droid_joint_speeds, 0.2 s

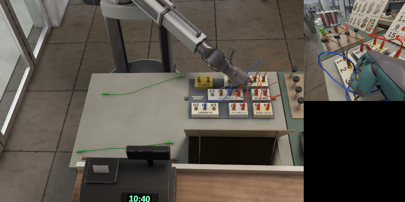R joints -50 74 209 39 -43 1, 445 672 43, -51 38 -77, 72 68 -14, 0, tips 17 36 104, 20 57 104, 7 32 74, -8 28 67, -17 30 58. Torso joints 696. Base. Camera 1809 494 1484, -63 -15 -76, -13 99 -9

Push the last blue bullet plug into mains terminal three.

[0.00, -0.07, 0.014, 0.05, 0.05, -0.06, 0.99, 0.001, 0.018, -0.021, 0.003, -0.013, -0.023, 0.000, 0.001, -0.006, 0.000, 0.001, -0.005, 0.000, 0.000, 0.000, 0.000, 0.000, 0.000, 0.00]
